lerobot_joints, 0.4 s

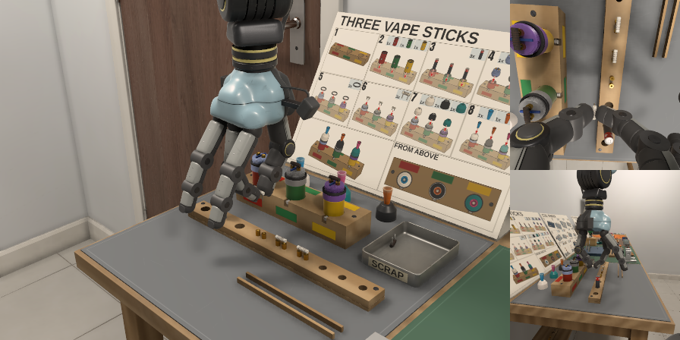R joints 23 48 56 117 -57 47 -118, 597 206 81, 0 1 -100, -99 -11 0, 1, tips 0 -14 176, 30 106 171, 0 10 178, -30 106 170. Torso joints 499. Camera 145 -393 448, 54 73 -42, 79 -61 -3
{"j1.pos": 22.6, "j2.pos": 48.3, "j3.pos": 56.3, "j4.pos": 117.2, "j5.pos": -56.7, "j6.pos": 47.0, "j7.pos": -118.4, "grip.pos": 0, "thumb_x.pos": 0.0, "thumb_y.pos": -13.9, "thumb_z.pos": 176.1, "index_x.pos": 30.3, "index_y.pos": 105.8, "index_z.pos": 170.6, "middle_x.pos": 0.0, "middle_y.pos": 10.1, "middle_z.pos": 177.9, "ring_x.pos": -30.3, "ring_y.pos": 106.4, "ring_z.pos": 170.3, "t1.pos": 498.6}

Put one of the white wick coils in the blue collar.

{"j1.pos": 17.2, "j2.pos": 50.4, "j3.pos": 59.0, "j4.pos": 105.9, "j5.pos": -52.2, "j6.pos": 55.6, "j7.pos": -121.3, "grip.pos": 0, "thumb_x.pos": 0.0, "thumb_y.pos": -8.5, "thumb_z.pos": 174.3, "index_x.pos": 30.3, "index_y.pos": 106.2, "index_z.pos": 170.0, "middle_x.pos": 0.0, "middle_y.pos": 4.4, "middle_z.pos": 175.8, "ring_x.pos": -30.3, "ring_y.pos": 105.9, "ring_z.pos": 170.4, "t1.pos": 498.6}
